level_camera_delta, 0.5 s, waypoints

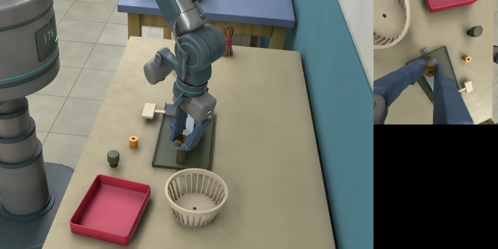R 17 690 870, -13 98 13, -70 -19 69, 24. Camera 771, 3 60 80, 100 -5 0

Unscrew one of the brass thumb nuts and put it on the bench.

R497497487499362501476
